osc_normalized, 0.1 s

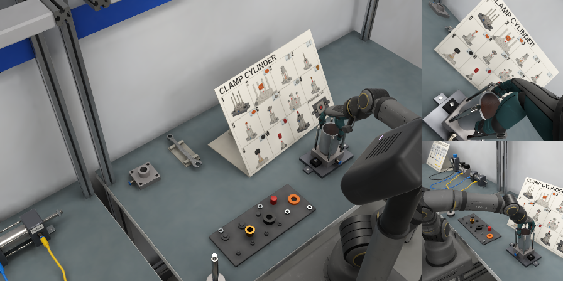R 385 -232 125, 0 -1 -100, 100 1 0, 50, tips 13 6 105, 20 68 105, 6 68 105. Base. Camera -277 667 1220, 56 -39 -72, -60 -80 -3

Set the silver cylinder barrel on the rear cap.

[-0.002, -0.003, -0.013, 0.000, 0.000, 0.000, 0.13, 0.000, 0.000, 0.000, 0.000, 0.000, 0.000, 0.000, 0.000, 0.000, 0.000, 0.000, 0.000]
